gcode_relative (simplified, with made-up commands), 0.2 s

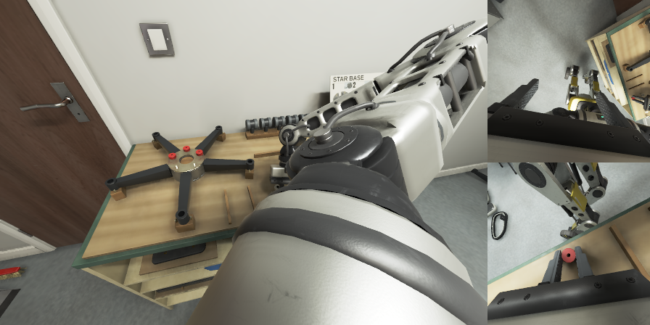R 106 -376 29, -24 48 -85, 89 45 0, 25. L 295 235 485, 0 0 -100, 0 -100 0, 110. Base. Head -60 42. Camera 82 -72 451, 37 -64 -67, -87 -50 0

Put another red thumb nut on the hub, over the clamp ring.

T1 G91 G1 X5.3 Y0.7 Z17.9 A0.0 B0.0 C0.0 S0.4
